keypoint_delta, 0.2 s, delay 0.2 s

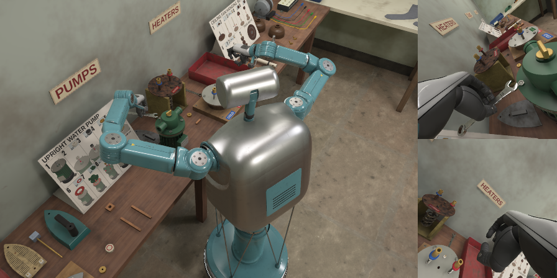R 120 1013 1436, -30 91 29, -67 -42 62, 5, tips 18 32 106, 18 62 108, 6 43 74. L -316 1140 1198, 1 100 4, -12 5 -99, 8, tips 16 -35 124, 24 -58 125, 5 -57 125. Base. Camera 1347, 0 74 67, 100 0 0

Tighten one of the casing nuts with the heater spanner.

R500500500497498503503502497t500500500i500499500m500500499 L500519511500500507502501490t502479492i498511496m500509496
